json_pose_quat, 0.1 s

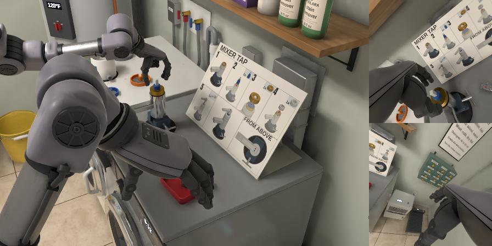R 458 -199 403, 0 0 -100, 100 0 0, 96, tips 15 -12 123, 26 105 124, 5 106 125, -16 106 122, -40 102 103. L 495 501 207, 0 1 -100, -89 -46 -1, 54, tips 17 -11 125, 24 -81 126, 5 -80 125, -11 -41 60, -27 -38 55. Base. Camera 430 -603 822, 12 80 -59, 99 -15 -1
{"right": {"position": [0.458, -0.199, 0.403], "rotation": [0.000, -0.707, -0.707, 0.000], "gripper": 0.096, "thumb": [0.015, -0.012, 0.123], "index": [0.026, 0.105, 0.124], "middle": [0.005, 0.106, 0.125], "ring": [-0.016, 0.106, 0.122], "little": [-0.040, 0.102, 0.103]}, "left": {"position": [0.495, 0.501, 0.207], "rotation": [0.007, -0.856, 0.518, 0.002], "gripper": 0.054, "thumb": [0.017, -0.011, 0.125], "index": [0.024, -0.081, 0.126], "middle": [0.005, -0.080, 0.125], "ring": [-0.011, -0.041, 0.060], "little": [-0.027, -0.038, 0.055]}, "base": [0.000, 0.000, 0.000]}

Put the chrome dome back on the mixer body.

{"right": {"position": [0.457, -0.199, 0.403]}, "left": {"position": [0.481, 0.464, 0.197], "rotation": [0.002, -0.785, 0.620, 0.003], "gripper": 0.068, "thumb": [0.015, -0.005, 0.125], "index": [0.024, -0.088, 0.126], "middle": [0.005, -0.088, 0.125], "ring": [-0.012, -0.040, 0.064], "little": [-0.027, -0.038, 0.058]}}
